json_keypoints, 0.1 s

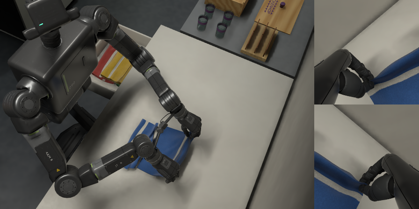R 528 -71 873, 11 0 -99, 99 1 11, 0, tips 17 37 125, 22 52 126, 8 51 127, -13 47 122, -27 49 110. L 526 124 871, 10 0 -99, -99 -2 -10, 0, tips 15 -35 125, 21 -50 125, 7 -49 125, -13 -47 122, -27 -49 109. Base. Camera 647 -560 2287, -20 46 -87, 89 46 4
{"right": {"points": [514.8, -71.6, 992.3, 517.7, -71.5, 872.0, 537.6, -71.3, 874.1], "thumb": [16.7, 36.6, 125.0], "index": [21.9, 51.6, 125.9], "middle": [8.4, 51.3, 126.8], "ring": [-12.5, 46.7, 121.9], "little": [-27.2, 48.9, 109.6]}, "left": {"points": [514.4, 124.1, 990.8, 516.6, 124.2, 870.4, 536.4, 124.5, 872.4], "thumb": [15.0, -34.9, 124.8], "index": [21.3, -49.8, 125.5], "middle": [6.6, -49.3, 124.8], "ring": [-12.7, -46.9, 121.7], "little": [-27.3, -49.0, 109.0]}, "base": [0.0, 0.0, 0.000]}

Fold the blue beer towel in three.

{"right": {"points": [519.7, -75.6, 1023.5, 528.6, -75.2, 903.4, 548.3, -75.1, 906.5], "thumb": [19.7, 73.4, 106.3], "index": [19.0, 31.7, 116.8], "middle": [5.2, 39.5, 120.1], "ring": [-12.5, 47.4, 121.9], "little": [-27.0, 49.7, 109.6]}, "left": {"points": [520.4, 118.8, 1022.7, 529.0, 119.4, 902.6, 548.8, 119.6, 905.7], "thumb": [19.5, -72.2, 106.7], "index": [18.4, -29.2, 115.2], "middle": [5.2, -40.1, 119.8], "ring": [-12.6, -46.4, 121.6], "little": [-27.4, -48.9, 109.0]}, "base": [-0.2, 0.0, 0.000]}
